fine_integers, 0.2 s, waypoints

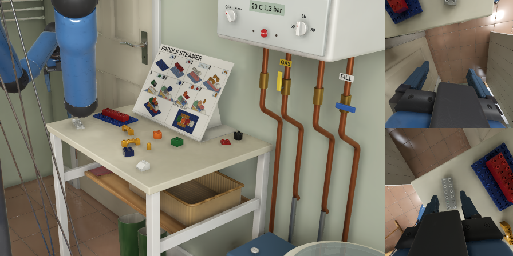R 451 203 51, 18 29 -94, 85 -53 0, 53. L 536 376 105, 8 1 -100, -81 59 -6, 94. Base. Camera -801 -1161 677, 78 52 -35, 56 -82 2
45147,20250,5070,-25693,-14209,-4482,5345,53554,37599,10472,-13936,27256,-384,9400,0,0,0

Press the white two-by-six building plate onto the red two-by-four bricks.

45475,20752,3219,-25684,-14213,-4500,5346,53578,37599,10454,-13935,27256,-384,9400,6,3,-1
